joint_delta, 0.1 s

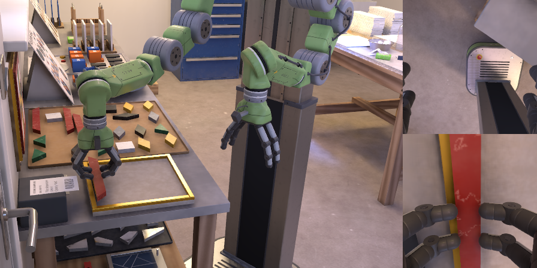R joints -10 19 39 33 145 110 6, 599 -106 43, 1 0 -100, -85 53 0, 20, tips 18 -19 130, 18 17 130, -18 17 131, -18 -18 131. L joints 2 -60 81 89 124 143 -148, 330 205 137, 0 0 -100, 0 -100 0, 126, tips 18 74 147, 18 -74 147, -18 -74 147, -18 74 147. Torso joints 808. Base. Camera 1304 841 682, -71 -59 -40, -65 76 5

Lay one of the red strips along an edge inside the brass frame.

R498502489502504484510485t500507496i500489494m500488494r500513493 B500500500
